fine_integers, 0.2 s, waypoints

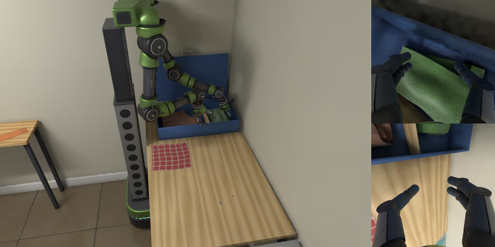R 419 -100 947, 62 1 -79, 79 0 62, 56, tips 0 -37 145, 12 36 146, -12 36 146. L 614 141 836, 26 47 -84, 35 -86 -37, 85, tips 0 52 145, 12 -51 147, -12 -51 146. Base. Camera 52 -1486 1963, 12 80 -59, 99 -16 -1
41908,-9963,94744,18357,18479,6402,5596,0,-3726,14499,1152,3604,14640,-1152,3555,14644,61384,14096,83578,-26188,-3992,-4711,8518,0,5158,14537,1152,-5085,14653,-1151,-5054,14634,0,0,0

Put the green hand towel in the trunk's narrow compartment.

41915,-9953,94747,18356,18479,6402,5636,0,-3754,14502,1151,3640,14643,-1151,3521,14640,61466,13180,82992,-26190,-3985,-4702,8560,0,5126,14533,1151,-5062,14650,-1151,-5092,14632,4,6,2
